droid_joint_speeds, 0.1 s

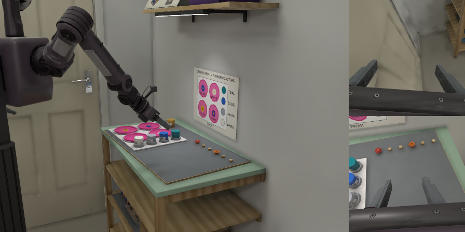R joints 38 130 -85 133 -2 -28 -61, 330 -553 972, 61 -41 -68, -56 -83 0, 58. L joints -15 118 -80 112 61 12 -124, 304 496 918, 78 -23 -58, -53 -73 -42, 110. Torso joints 743. Base. Camera -789 -1325 1389, 81 52 -27, 54 -84 0

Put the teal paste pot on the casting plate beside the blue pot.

done
